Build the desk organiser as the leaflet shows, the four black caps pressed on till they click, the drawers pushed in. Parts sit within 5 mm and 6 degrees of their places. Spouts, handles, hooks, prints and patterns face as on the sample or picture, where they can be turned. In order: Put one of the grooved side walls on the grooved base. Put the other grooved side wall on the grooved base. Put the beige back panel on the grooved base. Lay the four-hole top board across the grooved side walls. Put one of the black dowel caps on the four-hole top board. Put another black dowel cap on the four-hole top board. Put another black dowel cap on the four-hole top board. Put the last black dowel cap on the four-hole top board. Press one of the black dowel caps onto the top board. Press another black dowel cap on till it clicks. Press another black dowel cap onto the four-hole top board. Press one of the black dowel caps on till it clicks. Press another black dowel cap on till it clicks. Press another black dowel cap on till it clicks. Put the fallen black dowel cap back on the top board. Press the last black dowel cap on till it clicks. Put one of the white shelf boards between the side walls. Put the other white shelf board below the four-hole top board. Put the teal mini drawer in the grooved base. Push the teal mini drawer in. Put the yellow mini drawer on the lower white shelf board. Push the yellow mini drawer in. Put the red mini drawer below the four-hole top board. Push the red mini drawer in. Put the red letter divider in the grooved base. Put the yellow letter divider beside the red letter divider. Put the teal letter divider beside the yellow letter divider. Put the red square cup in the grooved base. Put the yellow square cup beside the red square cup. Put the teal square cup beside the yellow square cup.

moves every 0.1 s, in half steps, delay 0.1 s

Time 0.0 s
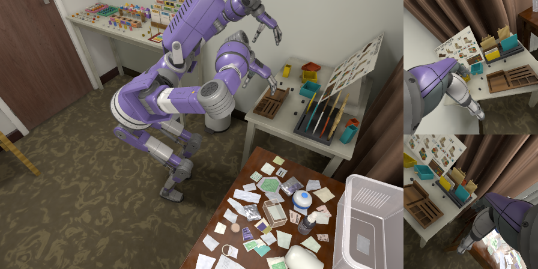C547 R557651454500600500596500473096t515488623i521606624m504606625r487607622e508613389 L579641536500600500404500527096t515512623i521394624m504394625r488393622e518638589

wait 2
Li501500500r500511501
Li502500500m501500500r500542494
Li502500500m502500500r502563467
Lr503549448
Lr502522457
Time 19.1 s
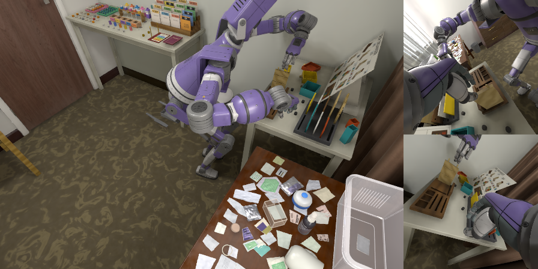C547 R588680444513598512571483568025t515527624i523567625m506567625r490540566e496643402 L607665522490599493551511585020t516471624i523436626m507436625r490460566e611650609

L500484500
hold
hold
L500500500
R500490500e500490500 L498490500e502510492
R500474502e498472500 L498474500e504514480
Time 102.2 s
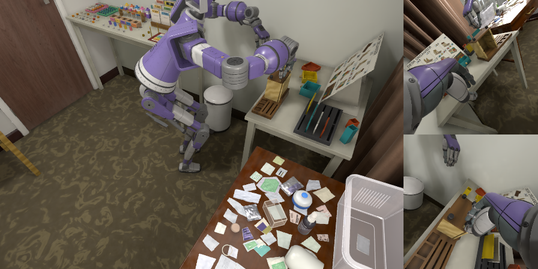C547 R595666499500600499554501584008t516534624i524557625m507556626r490543556e527617431 L587680589509598485448518584018t515470624i524437625m507436626r490460566e514645662

hold
Rm500495498
hold
hold
R500502500
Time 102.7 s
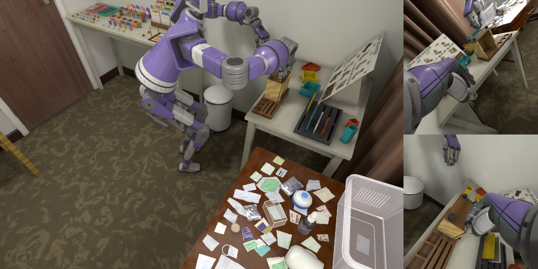C547 R595667499500600499554501584008t516534624i524557625m506557626r489543556e527617430 L587680589509598485448518584018t515470624i524437625m507436626r490460566e514645662

R500504498502500500500
R500510498
R500514498
R500514500
R500512500
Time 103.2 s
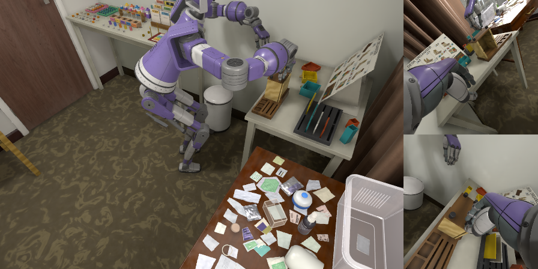C547 R595669499500600500554500584008t516534624i524557625m506556626r489543556e527618430 L587680589509598485448518584018t515470624i524437625m507436626r490460566e514645662

R500508500
hold
Rt499509498
hold
hold
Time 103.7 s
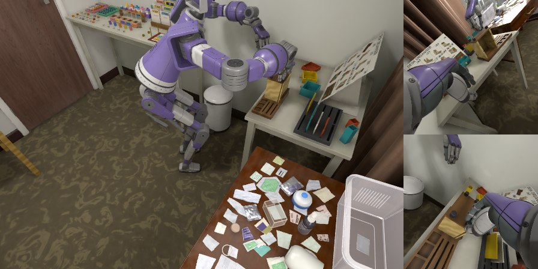C547 R595670499500600500554500584008t515534624i524557625m506556626r489543556e527619430 L587680589509598485448518584018t515470624i524437625m507436626r490460566e514645662

Rt500505498i500498499m500497499 L504482460496498501500
Rt501500500i500501500m500499500 L509466418494496501500
Rt501499500m500501500 L509460398492496500500e564512460
Rt500499500i500502500m500502500e498492500 L508464395492496500500e564510456
Rt500498500i500502500m500503500 L505468397492496500500e564510450
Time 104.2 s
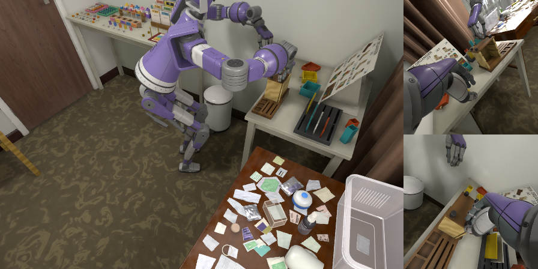C547 R595670498500600500554500584011t516532625i524559625m506557626r489543556e527619430 L589673573509598481446521581018t515470624i524437625m507436626r490460566e522647657

Rt500497500i500503500m500503500 L505470397492494500500
Ri500503500m500504500r500499501 L506472393494494501500
R500496498500502500500t500499499m500504499r500498505 L508476393496494501500
R498468491502504498500i500502500r501497507 L510478396496494501500
R496444479504506499500t500501500m500501500r501498507 L510482394496494501500
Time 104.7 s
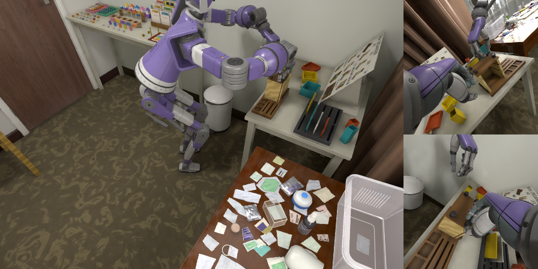C547 R595669498500600500555500584018t515530624i524562625m506563625r489542559e527617430 L591666545509597476441524577018t515470624i524437625m507436626r490460566e540650640

R493458447506510501500r500499505 L508486391496494499500
R493488419508516500500r500500503 L511486390498494500500e548494408
R492514404509518498500 L512492392500494502500e542490407
R491524406507520497500 L512496392500494502500e535490403
R493532407507520497500 L512504392498494500500e525494399
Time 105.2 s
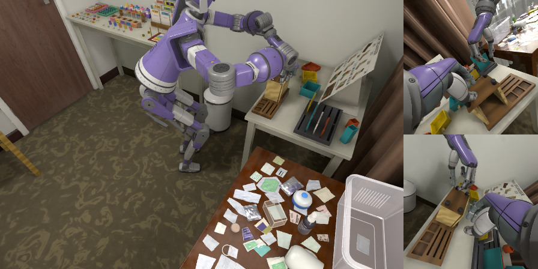C547 R593664481502600506565494576018t515530624i524563625m506563626r490540566e515619424 L594663516508596475437525574018t515470624i524437625m507436626r490460566e553650616

R492536410505522495500 L510508402500494500500
R492540412504524493500 L507506438
R492542410504526491500 L503502476
R497546418502526488500
R500548424502526490500
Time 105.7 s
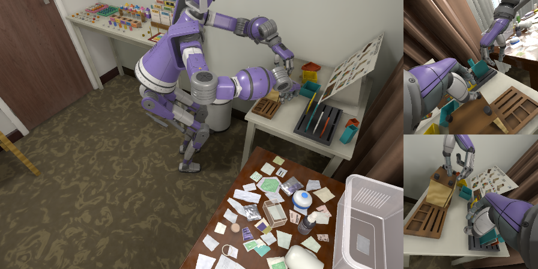C547 R592674457510599510579486560018t515530624i524563625m506563626r490540566e499624420 L595664499509597475434524572018t515470624i524437625m507436626r490460566e557648597

R502532453501516494500
R500512482
hold
hold
hold
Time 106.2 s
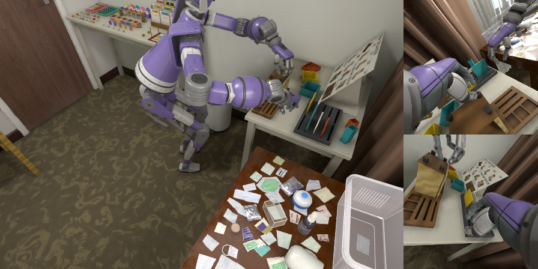C547 R592680449515598509584483552018t515530624i524563625m506563626r490540566e494625419 L595664499509596475435524572018t515470624i524437625m507436626r490460566e557648598

R502500500
hold
hold
L500500498
hold
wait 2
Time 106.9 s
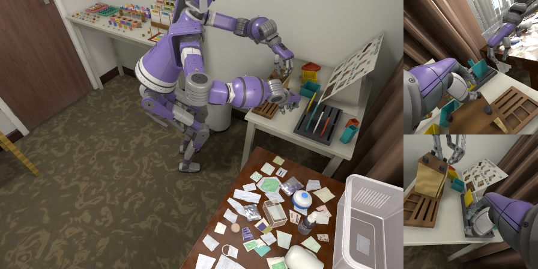C547 R592680449515598509584483552018t515530624i524563625m506563626r490540566e494625419 L596664499509596475435524572018t515470624i524437625m507436626r490460566e557648597

Lt504499500i500495501
Lt528486497i502478502m500488503r500501507
Lt546468484i503449493m500457503r498492533
Lt544452468i502438480m499429489r495451553
Lt519446458i501447472m498435479r491407531
Lt495457464i500473480m498457475r492411499
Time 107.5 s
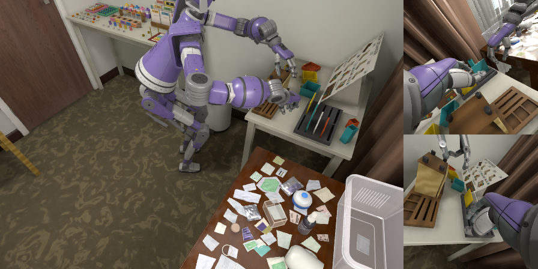C547 R592680449515598509584483552018t515530624i524563625m506563626r490540566e494625419 L596664499509596475435524572036t562440610i527387620m507392629r488449604e557648597

Lt487475480i500488489r499450481
Lt492492495i498500500m499494495r502486490
Lt499506506i493522518m499520514r502505504
Lt495521512i490555529m499568519r503549517
Lt485534511i493580521m501598487r506588494
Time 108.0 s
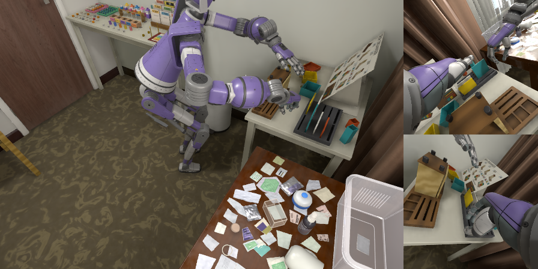C547 R592680449515598509584483552018t515530624i524563625m506563626r490540566e494625419 L596664499509596475435524572019t558402580i522372612m504363616r483367609e557648597

Lt472543501i498566507m502578457r506581460
Lt471538493i500536498m503535457r503543447
Lt480524494
Lt492510497i500503499m500502493
Lt497502498i501504499m500500495
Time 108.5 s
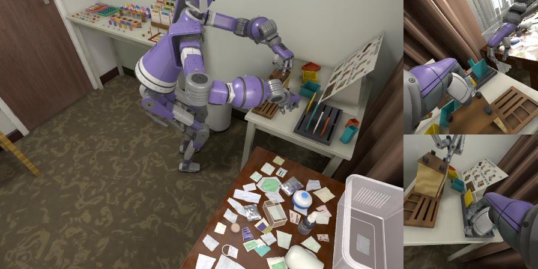C547 R592680449515598509584483552018t515530624i524563625m506563626r490540566e494625419 L596664499509596475435524572000t526453583i516447626m506456579r489459569e557648597

L500504500t498502499i501503499m500500496
L500512502
L500520502498500500500t498501499
L500522502t499500499
L498522502i500501500
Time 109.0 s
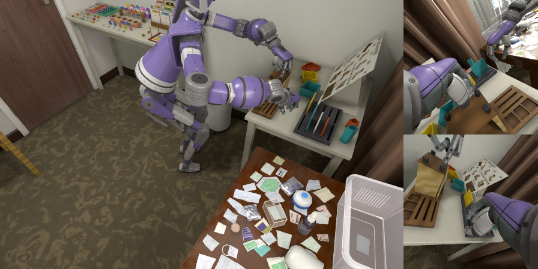C547 R592680449515598509584483552018t515530624i524563625m506563626r490540566e494625419 L596667499509596474435525571000t521456581i518452625m506456574r490459566e557650598

L500524502502500502500
L500526502504498503500
L502534502505498505500
L501544504507498506500i500502499
L501554506509498506500
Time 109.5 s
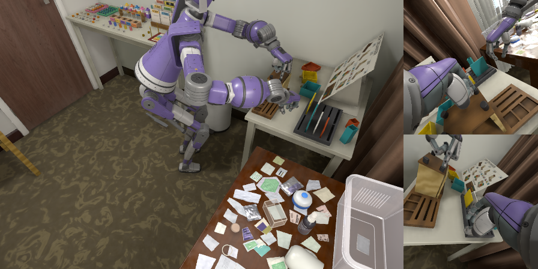C547 R592679449515598509583483552018t515530624i524563625m506563626r490540566e494625419 L595669499509596474434525571000t521456580i517451625m506456574r490459566e556652598

L503560507
L503566507511500508500i500503499
L505570507i500506498
L503570507511498508500
Li500504499
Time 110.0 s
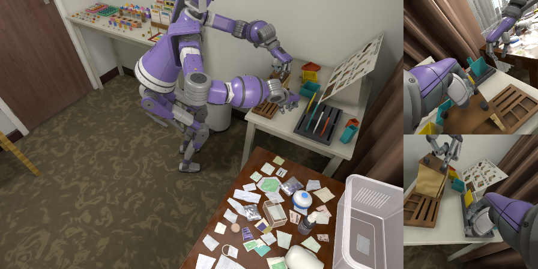C547 R591679449515598509583482552018t515530624i524563625m506563626r490540566e494625419 L595669499509596474434525571000t521456580i517451625m506456574r490459566e556652598

hold
L505568507i500502499
hold
hold
L502572509512498509500
L502576509
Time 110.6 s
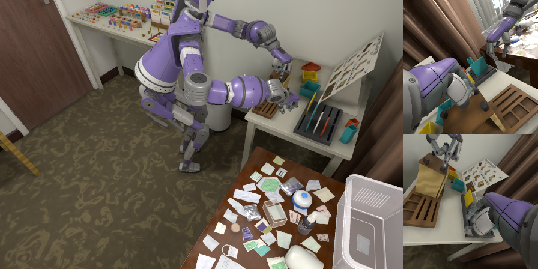C547 R591679449515598509583482552018t515530624i524563625m506563626r490540566e494625419 L595669499508596474434525571000t521456580i517452624m506456574r490459566e556652598

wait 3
L501560506511498506500
L501542504507500504500i499500500
L502526502504500503500e499502504
L500508502502500500500
L498494502i500501500
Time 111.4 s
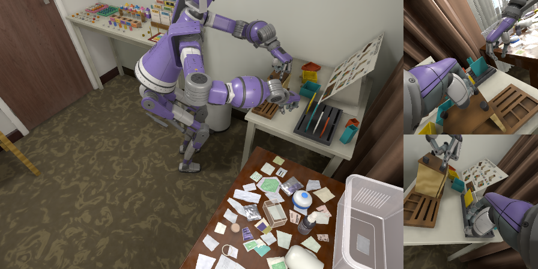C547 R592680449515598509583483552018t515530624i524563625m506563626r490540566e494625419 L595669499509596474434525571000t521456580i517452625m506456574r490459566e556652598

L493484505502500500500
L470484518500500500500
L450492534
L452508533i500499500
L469518522
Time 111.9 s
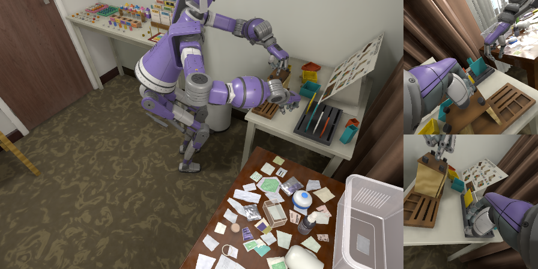C547 R592680449515598510583483552018t515530624i524563625m506563626r490540566e494625419 L591666502509596474434525571000t521456580i517453624m506456574r490459566e556652603

L486524509502500502500
L497524504504500503500
L500530502i499497501
L499538504505500505500
L501548504507500508500
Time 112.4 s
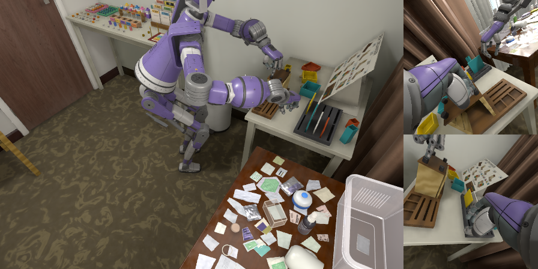C547 R592679449515598509583483552018t515530624i524563625m506563626r490540566e494625419 L585668506509596474434525571000t521456580i517451625m506456574r490459566e554654606

L502552502507498508500i500501500
L501556504509498508500i500501500
L501560504i500501500
L503562505i501504499
Li501505498
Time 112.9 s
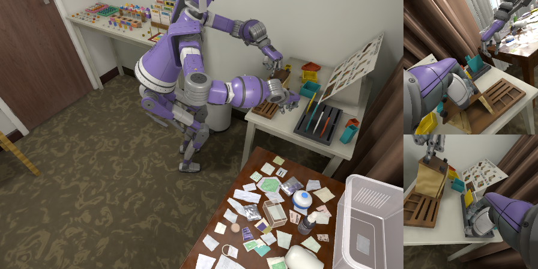C547 R591679449515598509583482552018t515530624i524563625m506563626r490540566e494625419 L585669506508596474434524571000t521456580i517449625m506456574r490459566e554655606

L504502499500500500500i501505498
Li501505498
Li500503499
hold
Li500501500
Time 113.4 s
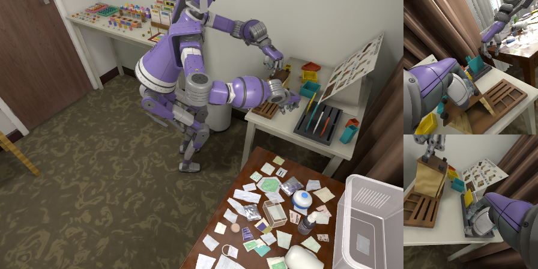C547 R592680449515598509583483552018t515530624i524563625m506563626r490540566e494625419 L586669506508596474434525571000t521456580i517453624m506456574r490459566e554655606

L502504502
L504494511502500500500i500503499
L511486525502502498500
L527486545502502498500
L544492564i500499500
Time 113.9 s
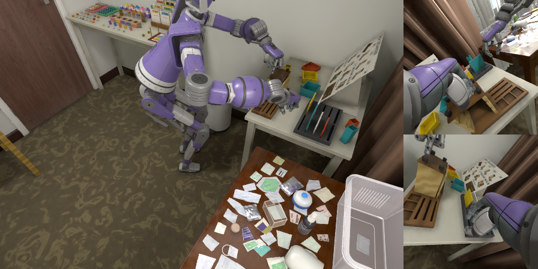C547 R592680449515598509584483552018t515530624i524563625m506563626r490540566e494625419 L587668509509596475434525571000t521456580i518454624m506456574r490459566e554654608

L551498570i500498501
L547500567i500498501
L536510553
L526520534e490500527
L513526517502500502500
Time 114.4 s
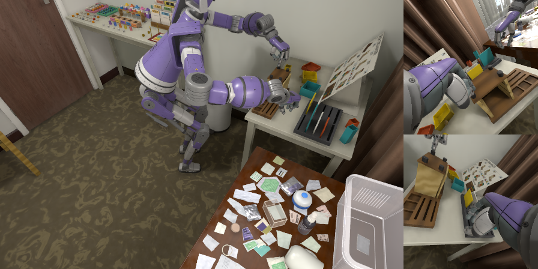C547 R592680449515598509584483552018t515530624i524563625m506563626r490540566e494625419 L599668526509596475435524572000t521456580i518453624m506456574r490459566e551652620

L503528507503500505500
L499534504505498505500
L499542504505498505500i499500500
L499552506507498506500i499500500
L499560506509498508500
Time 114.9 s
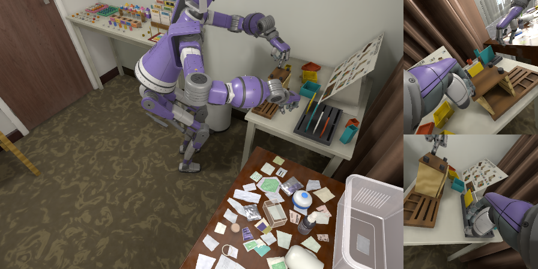C547 R592679449515598509583482552018t515530624i524563625m506563626r490540566e494625419 L600669527508596475434524571000t521456580i517452625m506456574r490459566e550652621

L501544504
L502548509
hold
L503550507
hold
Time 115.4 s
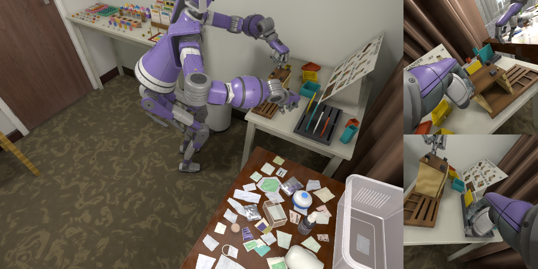C547 R591679449515598509583482552018t515530624i524563625m506563626r490540566e494625419 L599672527507597476434523571000t521456580i517452625m506456574r490459566e550654621

hold
hold
hold
hold
hold
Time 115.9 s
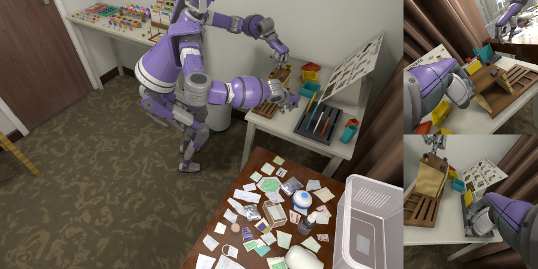C547 R591679449515598509583482552018t515530624i524563625m506563626r490540566e494625419 L599672527507597475434523571000t521456580i517452624m506456574r490459566e550654621

hold
hold
hold
hold
Li499499500
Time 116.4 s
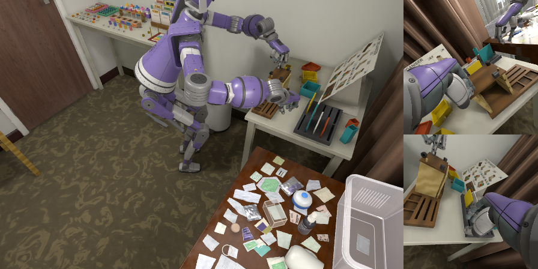C547 R591679449515598509583482552018t515530624i524563625m506563626r490540566e494625419 L599672527507597475434523571000t521456580i517452624m506456574r490459566e550654621

hold
Li499498501
Li499499500
Li499498500
L505550507509498508500
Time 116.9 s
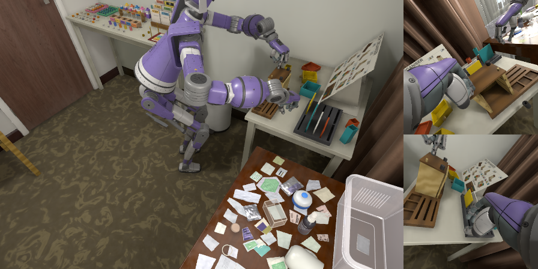C547 R591679449515598509583482552018t515530624i524563625m506563626r490540566e494625419 L599672527507597475434523571000t521456580i517452625m506456574r490459566e550654621

Li500501500
Li499499501
Li499500500
Li499499500
hold
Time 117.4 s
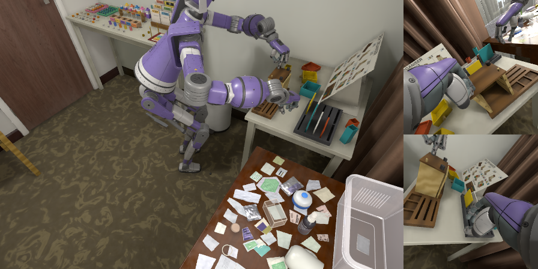C547 R591679449515598509583482552018t515530624i524563625m506563626r490540566e494625419 L599672527506597476433522571000t521456580i517452624m506456574r490459566e550654621

Li499498501
Li499497501
Li499498501
Li500499500
L503542507507500504500
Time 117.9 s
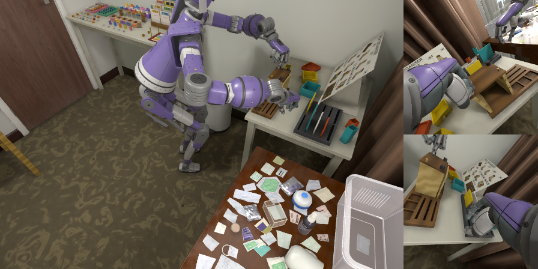C547 R591679449515598509583482552018t515530624i524563625m506563626r490540566e494625419 L599672527506597476433522571000t521456580i517452624m506456574r490459566e550654621

L503530505505500503500i499498501
L503520505504500503500i499499500
L503510505502498500500
L504500503i499497501
L502490500500500498500i499498501
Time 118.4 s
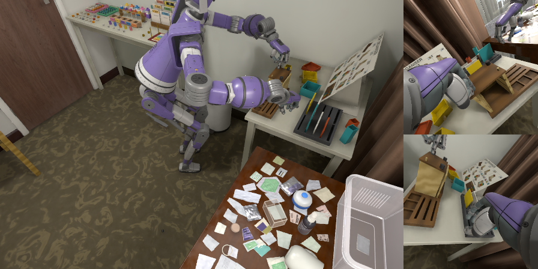C547 R592680449515598509584483552018t515530624i524563625m506563626r490540566e494625419 L599672527506597476433522571000t521456580i517453624m506456574r490459566e550654621

L502482500i499497501
L500474498499500496500
L498462498498500498500i499500500
L498450498i500502500
L500460498498500500500
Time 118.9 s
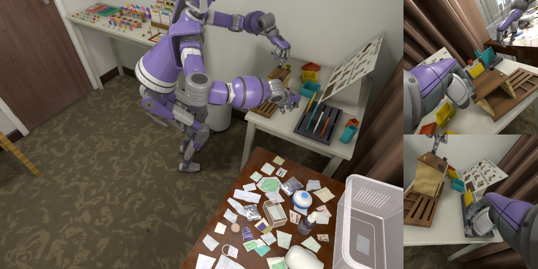C547 R592680449515598509584483552018t515530624i524563625m506563626r490540566e494625419 L600665527508597475434524571000t521456580i517450625m506456574r490459566e551651621

L500482498
Li500501500
hold
hold
hold
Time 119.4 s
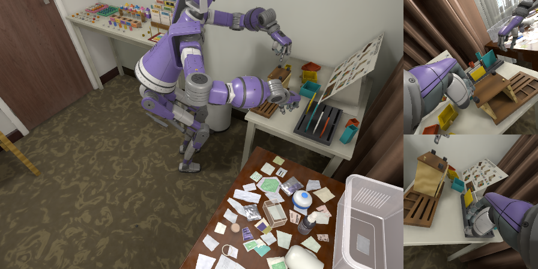C547 R592680449515598509584483552018t515530624i524563625m506563626r490540566e494625419 L600661527508596475434524571000t521456580i517452624m506456574r490459566e552649620

hold
Li500499500
L498502502
hold
L500502500i500498501
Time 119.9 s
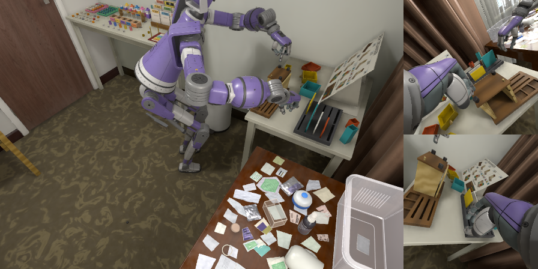C547 R592680449515598509584483552018t515530624i524563625m506563626r490540566e494625419 L599661527508596475434524571000t521456580i518454624m506456574r490459566e552649620

Li500498501
hold
L500500500
hold
hold
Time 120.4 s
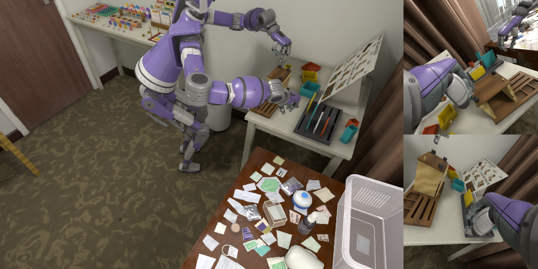C547 R592680449515598509584483552018t515530624i524563625m506563626r490540566e494625419 L599661527508596475434524571000t521456580i518452625m506456574r490459566e552649620

hold
hold
hold
hold
hold
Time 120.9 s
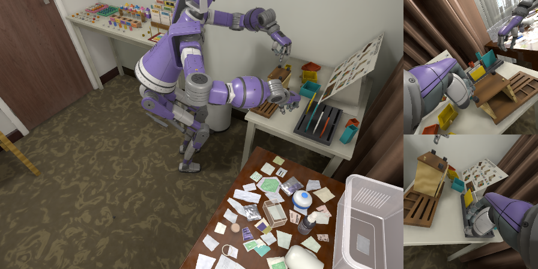C547 R592680449515598509584483552018t515530624i524563625m506563626r490540566e494625419 L599661527508596475434524571000t521456580i518452625m506456574r490459566e552649620

hold
hold
hold
hold
hold
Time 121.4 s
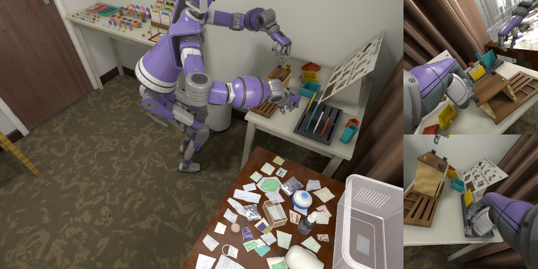C547 R592680449515598509584483552018t515530624i524563625m506563626r490540566e494625419 L599661527508596475434524571000t521456580i518452625m506456574r490459566e552649620

hold
hold
hold
hold
hold
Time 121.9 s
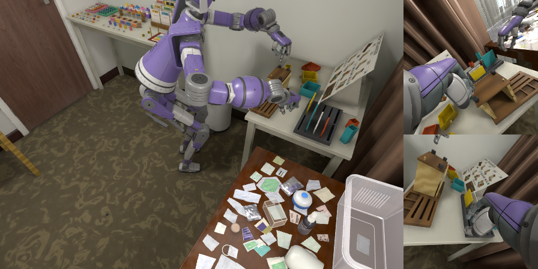C547 R592680449515598509584483552018t515530624i524563625m506563626r490540566e494625419 L599661527508596475434524571000t521456580i518452625m506456574r490459566e552649620

hold
hold
hold
hold
hold
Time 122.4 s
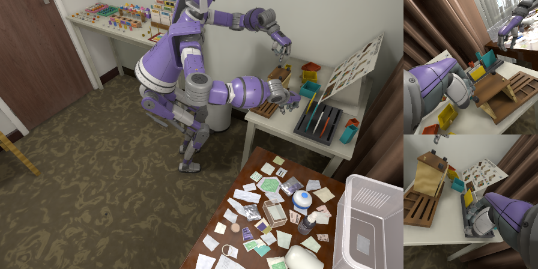C547 R592680449515598509584483552018t515530624i524563625m506563626r490540566e494625419 L599661527508596475434524571000t521456580i518452625m506456574r490459566e552649620

R485474532492492511500
R469448561485486521500
R457442577481484525500
R449454579478484526500
R444464582478484526500
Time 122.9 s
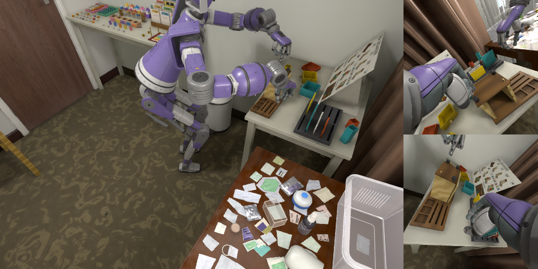C547 R585670461500600499579500561018t515530624i524563625m506563626r490540566e496624419 L599661527508596475434524571000t521456580i518452625m506456574r490459566e552649620

R442470582478484526500
R442476582478484526500
R440484581478486528500e563476519
R437498575478486526500e565474522 Le500496502
R439508567479488524500
